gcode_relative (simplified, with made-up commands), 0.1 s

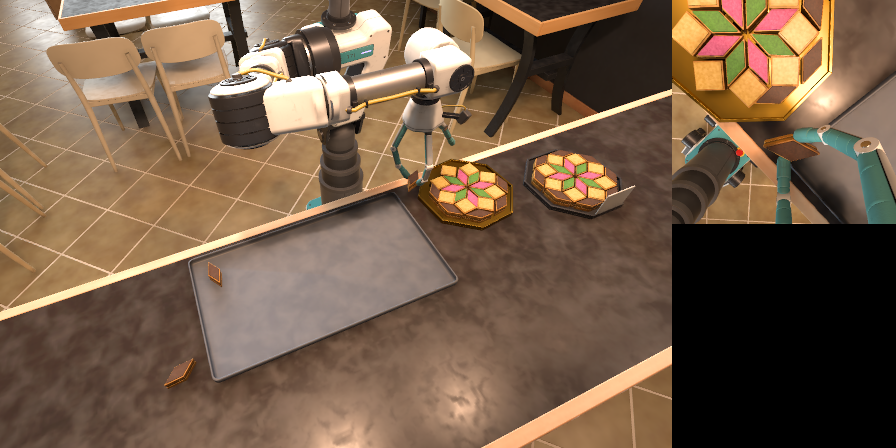R 408 4 76, 5 0 -100, 29 -96 1, 105, tips 0 -138 177, 17 9 201, -17 9 201. Base. Camera 950 -452 721, -59 26 -77, 44 90 -4

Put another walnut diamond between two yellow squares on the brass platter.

G91 G1 X-8.8 Y19.8 Z-4.1 A-0.1 B-0.3 C-2.6 S100.7
